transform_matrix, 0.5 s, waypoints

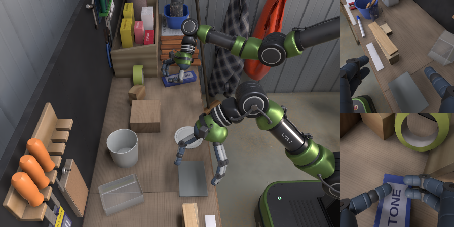R 747 -421 28, 62 17 -76, 46 -87 19, 19, tips 0 -18 128, 12 18 130, -12 19 129. L 671 121 157, 33 59 -74, 82 -57 -9, 100, tips 0 59 145, 12 -58 147, -12 -58 147. Camera 747 500 779, -1 -69 -73, -100 2 -1
right matrix: 0.631 0.463 0.622 0.747 0.472 -0.866 0.166 -0.421 0.616 0.189 -0.765 0.028; gripper: 0.019; thumb: 0.000 -0.018 0.128; index: 0.012 0.018 0.130; middle: -0.012 0.019 0.129
left matrix: 0.470 0.820 0.327 0.671 0.580 -0.567 0.586 0.121 0.666 -0.086 -0.741 0.157; gripper: 0.100; thumb: 0.000 0.059 0.145; index: 0.012 -0.058 0.147; middle: -0.012 -0.058 0.147

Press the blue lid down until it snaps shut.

right matrix: 0.653 0.425 0.627 0.723 0.440 -0.887 0.142 -0.430 0.616 0.184 -0.766 0.039; gripper: 0.024; thumb: 0.000 -0.022 0.130; index: 0.012 0.019 0.130; middle: -0.012 0.019 0.131
left matrix: 0.471 0.819 0.326 0.673 0.579 -0.567 0.587 0.120 0.665 -0.088 -0.741 0.156
